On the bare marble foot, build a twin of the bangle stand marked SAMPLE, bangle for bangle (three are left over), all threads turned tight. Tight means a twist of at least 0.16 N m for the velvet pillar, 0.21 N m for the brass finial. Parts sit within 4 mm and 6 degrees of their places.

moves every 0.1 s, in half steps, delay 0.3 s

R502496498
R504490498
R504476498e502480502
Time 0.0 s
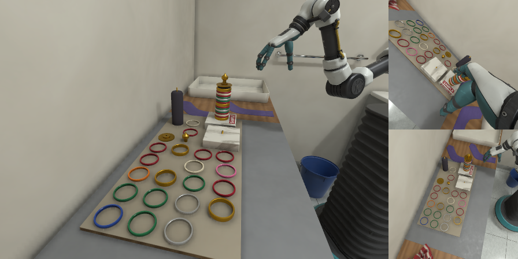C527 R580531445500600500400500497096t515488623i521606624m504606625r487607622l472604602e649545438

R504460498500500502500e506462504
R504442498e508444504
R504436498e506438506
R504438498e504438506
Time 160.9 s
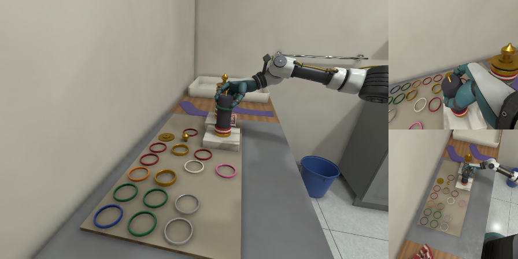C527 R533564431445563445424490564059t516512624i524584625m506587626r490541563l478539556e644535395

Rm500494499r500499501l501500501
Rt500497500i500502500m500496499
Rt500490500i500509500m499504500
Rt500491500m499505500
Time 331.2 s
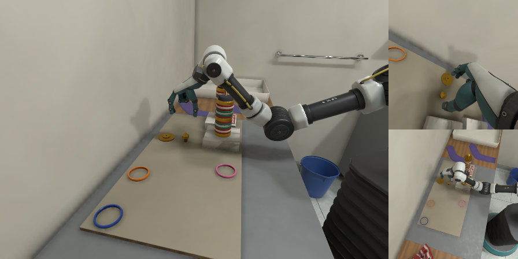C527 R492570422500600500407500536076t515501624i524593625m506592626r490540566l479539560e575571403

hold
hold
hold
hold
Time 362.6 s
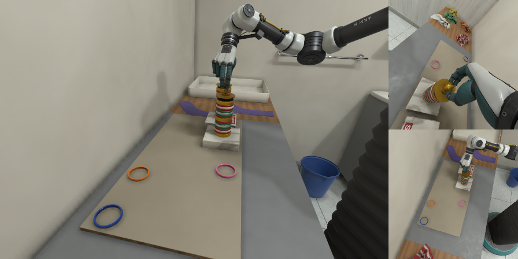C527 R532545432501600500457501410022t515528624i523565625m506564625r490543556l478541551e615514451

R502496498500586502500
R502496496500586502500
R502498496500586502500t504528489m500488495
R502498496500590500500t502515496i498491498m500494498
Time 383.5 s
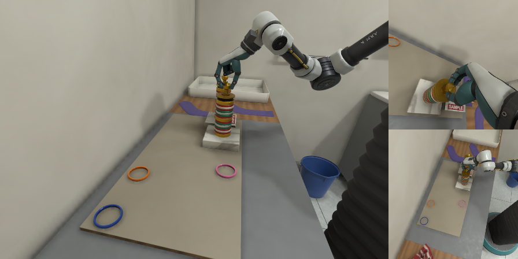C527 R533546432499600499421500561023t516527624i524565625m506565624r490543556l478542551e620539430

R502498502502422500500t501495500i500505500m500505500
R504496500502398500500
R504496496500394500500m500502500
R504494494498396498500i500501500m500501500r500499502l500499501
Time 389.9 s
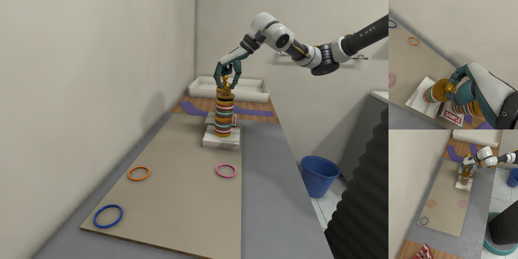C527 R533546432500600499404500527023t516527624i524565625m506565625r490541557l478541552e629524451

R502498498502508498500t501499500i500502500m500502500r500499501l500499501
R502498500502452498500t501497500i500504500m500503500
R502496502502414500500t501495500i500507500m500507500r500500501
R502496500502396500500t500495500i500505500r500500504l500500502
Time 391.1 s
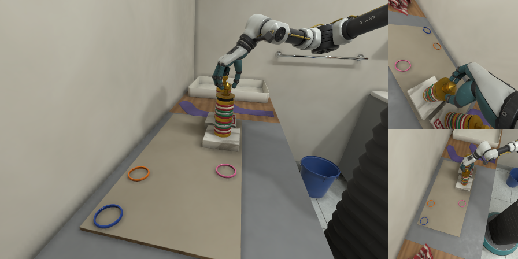C527 R533546432501600501406501467036t515521625i524572625m506573625r490539564l479539558e632506463

R502496496498404500500
R502496496500400500500i500496500m500495500
R502496494500430500500t500503500i500496500m500499500
R502496494500470500500t500504499i500499500m500498499r500500499
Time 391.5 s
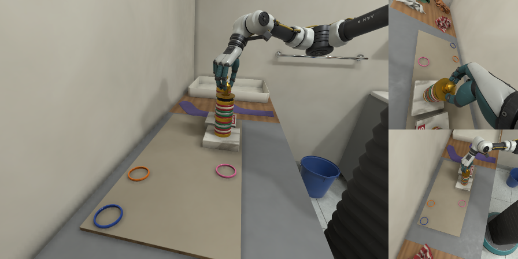C527 R533546432500600501443501418029t515525625i524569625m506569625r490540566l478539560e623510457

Rt501512497i499496499m500495498r500500497l501500498
Rt501520494i499494498m499492497
Rt501518494r500500497l501500497
Rt501517495i500493498m500491497r500500497
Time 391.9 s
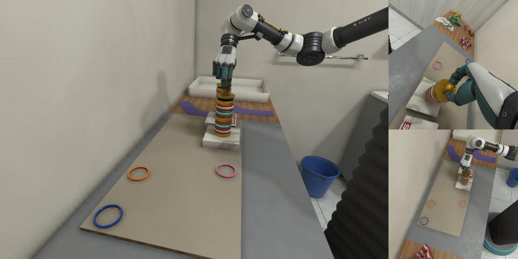C527 R533546432500600500470500405025t515527625i523566625m506567625r490540565l479539559e615514450

Rl500500498
R500496498502518500500i499494499r500500497l500500498
R500496498502554500500t501516496i499495499m499493498r500500497l500500498
R500496500502584500500t501515496i499496499m499493498l500501498
R502496498500594502500t501514496m499494498r499501497l500501498
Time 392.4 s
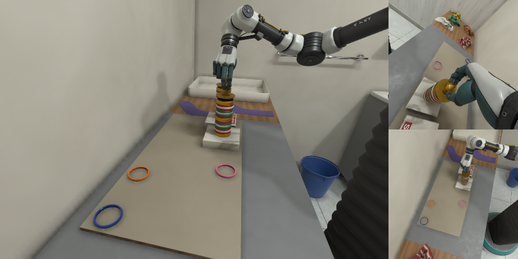C527 R533546432500600500469500405023t515528624i524565624m507566625r491540562l479539556e615514450

R500496498500592502500t501512497i499496499l500501498
R500498496500588502500t501511497m500494498l500501498
R498496496500586502500t501510497i499496499r500501499
R498496496500588502500l500501499
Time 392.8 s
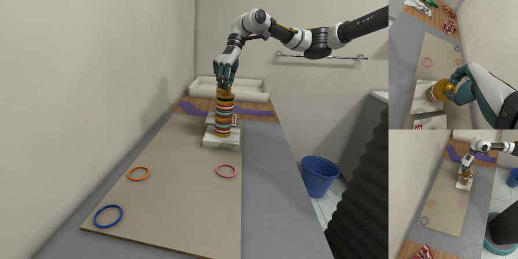C527 R533546432501600501432501426023t515529624i524566625m506567625r491540559l479540553e626508459

R498498498500590500500r500502499l500501499
R498498498500596500500
R498498500500600500500t500512497
R498498500500606500500t500513497
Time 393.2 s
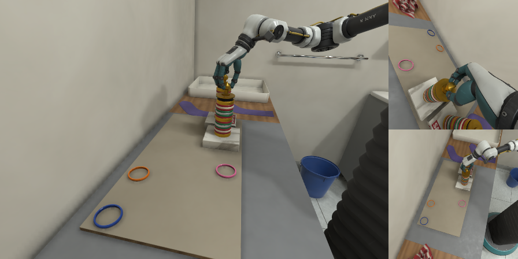C527 R533546432500600501404500473023t515528624i524566625m506567625r490541557l478541552e632506463

R500498500502608500500
R500498498502598498500t500509498i500497499m500497499
R500498496502560498500t500503499i500499500m500499500
R500498498502508498500t501499500i500502500m500502500
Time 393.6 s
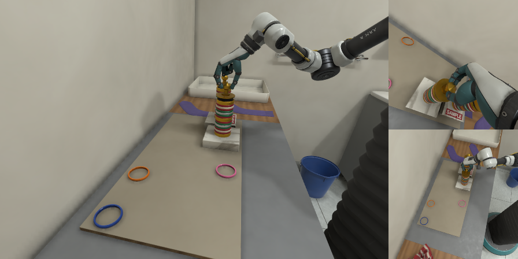C527 R533546432499600499410500543023t515527624i523565625m506565625r490543556l478542551e623536435

R502498500502452498500t502497500i500504500m500504500
R502498502502414498500t502496500i500506500m500505500
R504498500500396498500i500503500
R504496496500392498500
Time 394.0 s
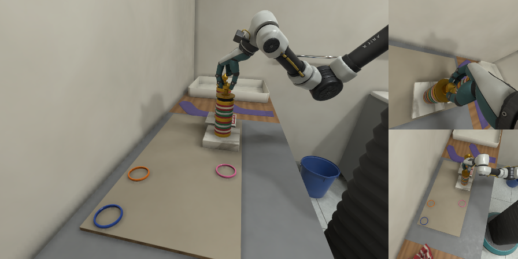C527 R532546432499600500429499571025t514526624i524566625m506566625r490543556l478542551e618540424

R506496492498396498500t500499500
R502494492498404500500t499499500i500501500m500501500r500498503l500500503
R500494492496410500500r500498506l501498505
R498496496498414500500r500499504l501498506
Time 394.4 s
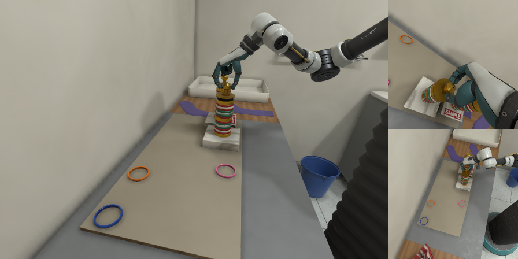C527 R533546433500600501402500519034t516522624i524570625m506571625r490543556l478542551e629525450

R500496498498416500500i500501500r500500503l500499503
R500496500498416500500r500500502l500500502
R500496498498414498500t500505500i500497500m500496500r500499505l500499503
R500498496498404498500l501499503
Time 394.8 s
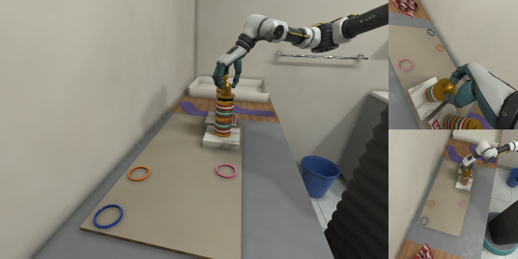C527 R533546432500600501408501461035t515521624i524571625m506572625r490541561l479540556e632504464

R502498494500402500500t500505500m500496500r500500503
R502496494500430500500t500504500i500497500m500496500
R504496496500474500500i500497500m500501500
R504496500500530500500t499500500i500497501
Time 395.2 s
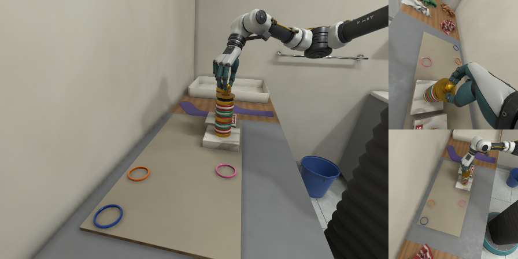C527 R533546432500600501443501418030t515525624i524569625m506569625r490540565l478539559e622511457

R504496502502572500500t500509498i500499500m500497499r500500499l500500499
R504496500502594500500t501519494i499495498m500491497r500500497l500500497
R502496498500596500500t502522493i499492497m500489497
R500496496500590502500t502517495r500500497
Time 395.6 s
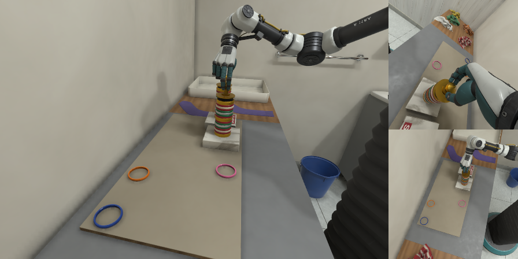C527 R533546432500600500464500407027t515525625i524566625m506568625r490540566l479539560e616514452

R498496494500586502500i499491498r500500497l501501498
R498496494500586502500t502515496l501501498
R498496496500590502500t501514496i498493498m500491497r500500497l501501498
R498496498500592502500t502514496i498495498m500492497r500500497l500500498
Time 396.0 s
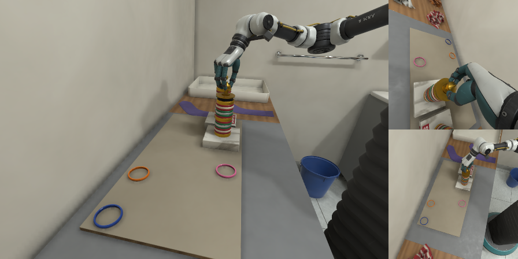C527 R533546432501600500418501443022t515530624i524567625m506567625r490540563l479539557e629504463

R498498498500598502500t501512497i499496499m500493498l500500498
R498498500502602500500t501511497m499494498r500501497l500500498
R498498500502608500500l500501498
R498498498502610498500t500510497i499497499m500495498
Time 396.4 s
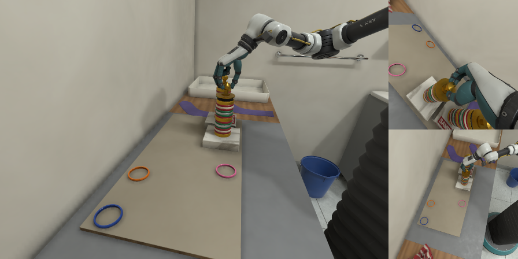C527 R533546432500600500400500495023t515529624i524566625m507566625r490540560l479540554e632514459

R500498496502580498500t500505499i500499500m500499500r500500501
R500498496502538498500t500501500i500501500m501502501r500499501l500499501
R500498500502478498500t502498500i500503500m500504500
R502498500500430498500t502496500i500505500m500506500
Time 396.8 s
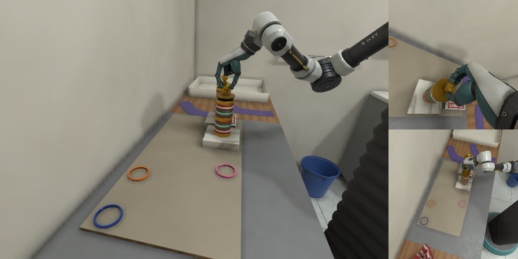C527 R533546432499600500419499558023t515527624i524565625m506565625r490541557l479541552e621538431

R502498500502400498500t502495500m500506500r500500502l500500502
R504498498500392498500i500503500r500500504l500500503
R504496494498394500500i500502500m500501500r500499504l500499503
R504494490498400500500r500500502l500500502
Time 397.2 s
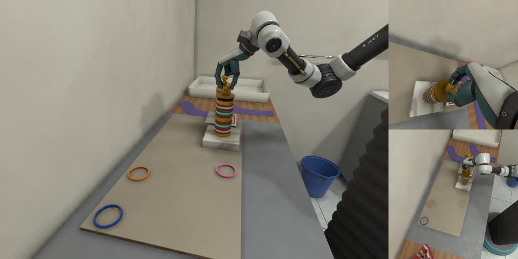C527 R532546432500600500419499558030t515524625i524568625m506569625r491540558l478540553e621538431

R502494490498406500500t499500500r500500502l500500502
R500496494498412498500r500500502
R500496498498416498500l500500502
R500496500498416500500t500501500r499501503l501499502
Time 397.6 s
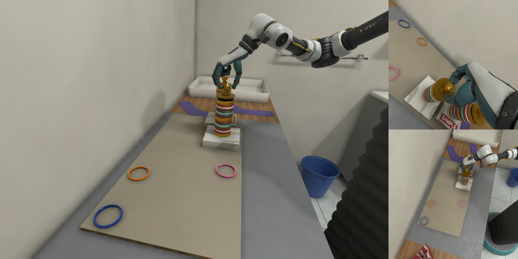C527 R533546432500600501400500495037t516521624i524572625m506572625r491539562l478540556e632514459

R500496500498416500500t500504500i500498500m500497500l501499502
R500498498498410500500t500506500i500496500m500495500
R502498496500400500500
R502496494500412500500t500505500i500497500m500495500
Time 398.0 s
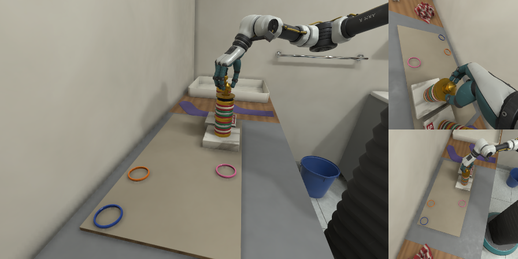C527 R533546432501600501418501443036t515521624i524572625m506572625r490540564l478540558e630504463

R502496494500450500500i500496501m500501500
R502496496500502500500t500501500i500501501m500499500
R504496500500554500500t500509498i499498500m500497499r500500499l500500499
R504496500502586500500t501517495i499495498m500492497r500500497l500500497
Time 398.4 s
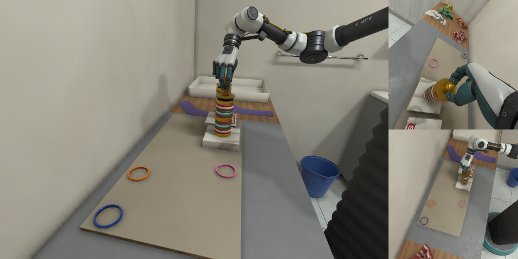C527 R533546432500600500463500407027t515526625i524568625m506568625r490540566l479539559e617514452

R504496498500596500500t502518495i499494498m500492497l501500497
R502496496500592502500t503515496i499492498m500491497r500500497l501501497
R500496494500588502500t503513497i499493498r500500497l501501497
R500496494500586502500t503512497
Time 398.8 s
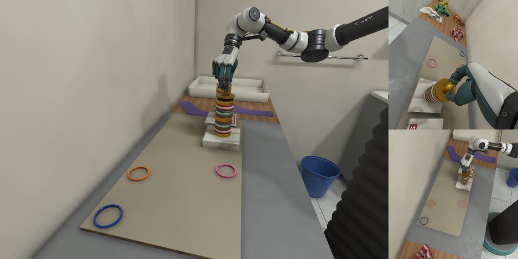C527 R533546432501600501445501417024t514529624i523567626m506567625r490540565l479539558e622511457

R498496494500588502500t502511497i499494498r500500497l500500498
R500496496500590502500i499495499m499493498r500501497l500500498
R498496496500596502500t502510497m499494498
R498496498500600502500i500496499r500501497l500501498
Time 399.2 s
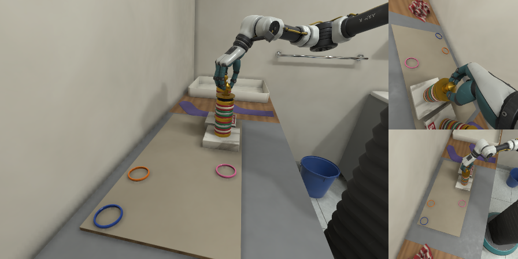C527 R533546432501600501408501460023t514529624i524567625m507566625r490540561l479540555e631504464

R498496498502606502500t502510498
R498496498502610500500m500495499r500501498
R500496496502602500500t501507498i499498499m500497499
Rt500502499i499500500m501500500r500500501
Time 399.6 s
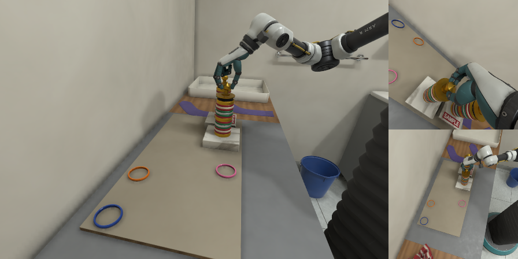C527 R533546432500600499404500526023t515528624i524566625m506565625r490541558l478540552e627531444

R500498498502510500500t500499500i500502500m500502500l500500501
R500496500502454500500t501497500i500504500m500504500
R502496502502416500500t501496500i500506500m499505500
R504496500502396500500i500503500m500504500
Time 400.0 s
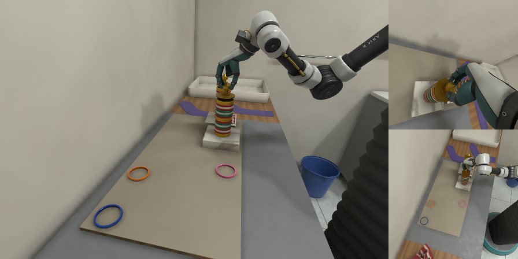C527 R533546432500600500430500571025t514527624i523567625m506566625r490542557l478541552e618540424

R504496496500394500500t500498500
R504494492498398498500m500501500r500500502l500500501
R502494492498404500500i500501500m500501500r500499504l501499504
R500494494498410500500l500499503
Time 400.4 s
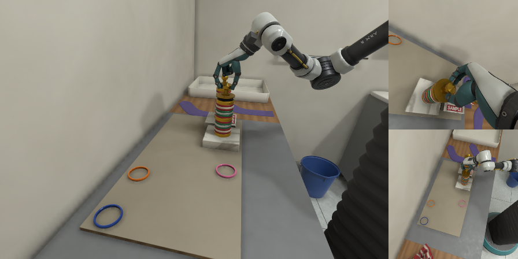C527 R532547432500600502404500527034t515522624i524571625m506571625r490541558l478541552e629526450

R498496496498414500500r500500504l500500503
R498496498498416500500r500501503l500500502
R498496500498416500500r500500502
R500496500498414500500t500505500i500497500m501495500r500499503l501499503
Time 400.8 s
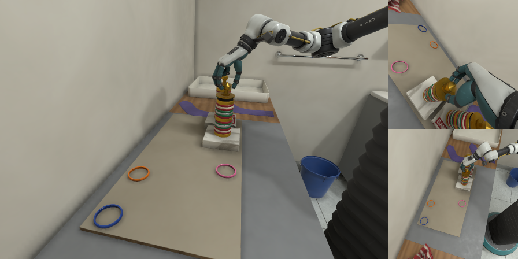C527 R533546432501600501406501467035t515522624i524572625m506572625r490540562l478540556e632504463

R502496498498404500500
R502496496498402500500t500505500i500496500m500495500
R502496494500430500500t500504500i500497501m499500500
R502496494500468500500i500497501m500501500
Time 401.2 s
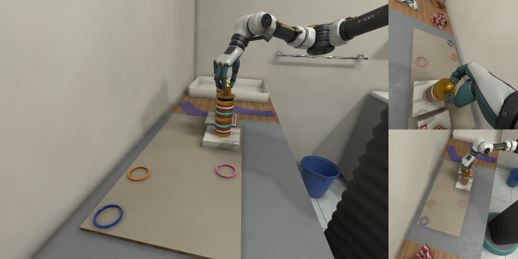C527 R533546432500600501431501428034t515522624i524572625m506571625r490541564l478540558e626508460

R504496496502496500500t500501500i500501500m500499500
Rt501509498i500498499m500495499r500500499l500500499
Rt501517495i499494498m500491497r500500497l500500497
Rt502519494i499493498m500491497l501500497
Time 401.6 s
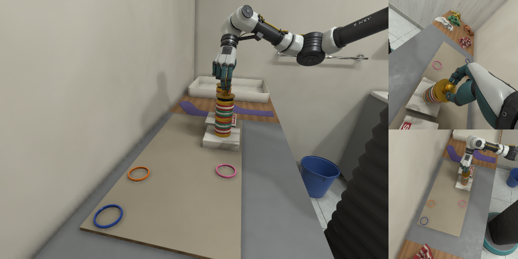C527 R533546432500600500470500405027t515526625i524568626m506568625r490540566l479539560e614514450

Rt502518495i499494499m500491497r500500497
R502496498500518500500t502515496i499495499r500500497l501501498
R502496500500554500500i500496499m500492497l500500498
R500496500502584500500t501514497i500497499m500493498r500500497l500500498
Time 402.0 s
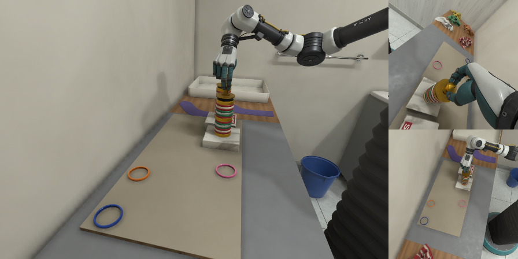C527 R533546432500600500469500405023t515528624i523565625m506566625r490540563l479539557e615515450

R502496498502594500500t501512497m499494498r500500497l500500498
R500498498500592502500t500510497i499497499m499494498l500501498
R500498498500588502500t500509497m499495498r500501497l500501498
R500496496500588502500t500508498i499497499l500501498
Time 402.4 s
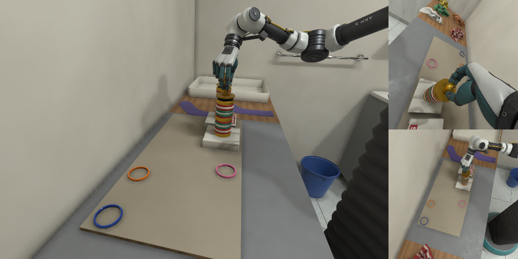C527 R533546432501600501445501417023t515528624i524566625m507566625r490540561l479539555e622511457

R498496496500588502500t500509498m500493498
R498498498500590502500t501512497i499495499r499501499l500501499
R498498500500594502500t501513497m500492498
R498498500500598500500r499502499
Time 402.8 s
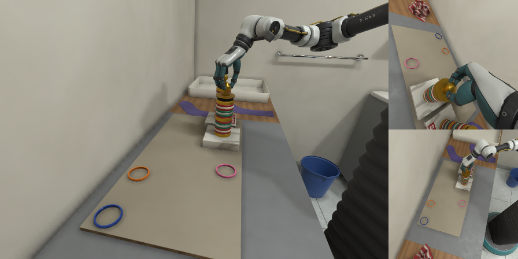C527 R533546432500600501406501467023t515528624i523566625m506567625r491541557l479541552e632506463

R498498500500604500500t500512497i500496499m500493498
R500498500502610498500
R500498498502600498500t499508499i500498500m500497499
R502498496t500502500i499500500m499500500
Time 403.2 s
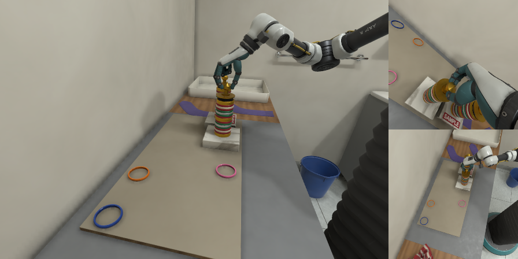C527 R533546432499600500402499518023t516528624i523566625m506566625r490542556l478542551e630524451

R500498498502508498500t501499500i499502500m500502500r500499500
R502498500502452498500t502497500i500504500m500504500
R502498502502414498500t502495500i500506500m500507500r500499501l500500501
R504498500500396500500t501495499i500504500m500506500r500500503l501498503
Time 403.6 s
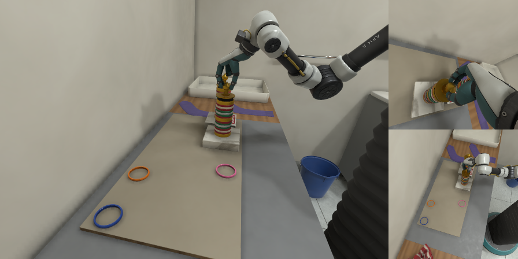C527 R532546432499600500430500571024t514527625i524565625m506566626r490542556l478542551e618541424

R504496496498392500500t500496499i500503500m500503500r500499504l501498505
R504494492498396500500t499499500r500499507l500499504
R502494490498404500500t499501500l500500502
R500494492498410500500r500500504l500500502
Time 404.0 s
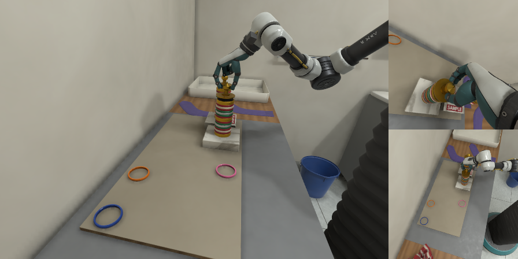C527 R532546433500600501407500536035t516522625i523571625m506572626r490541557l478541552e626532442

R500496496498414498500r500500502
R498496498498414500500r500500502l500500502
R498496498498416500500
R500496498498414500500t500509500i500492500m500490500l501499502
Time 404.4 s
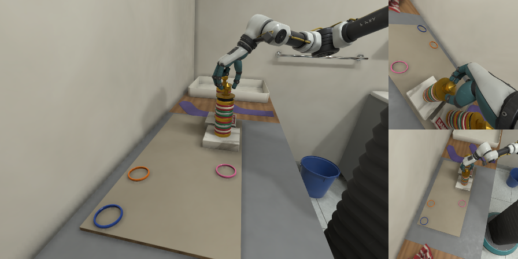C527 R533546432500600501403501474037t515521624i523572625m506573626r490540564l478540556e632507463

R502496498498406500500t500512500i500489500m500488500
R502496496498402500500i500490500m500492500
R502496494500430500500t500504498i500499499m500498497r500500499
Rt501516494i499495497m500493495r500500497l500501498
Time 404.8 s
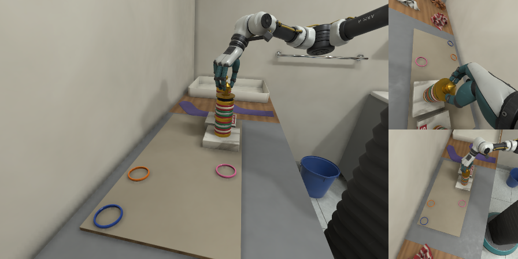C527 R533546432500600501431501428033t515523624i523571625m506571626r490540566l478540559e626508460

R506498498502496500500t502527489i498492496m500490494l501500497
Rt502529489i498490497r500500497
Rt502529489i498488497m500487496r500500497l501501497
Rr500500497l501500497
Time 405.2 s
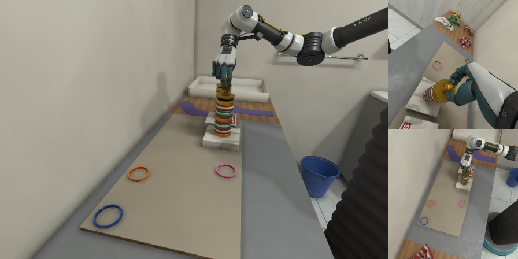C527 R533546432500600500470500405024t516527624i524565625m506565624r490540565l479539559e614515450

Rm499486495r500500497
R502496498500512500500r500500497l500500498
R502496498500534500500
R502496498502554500500
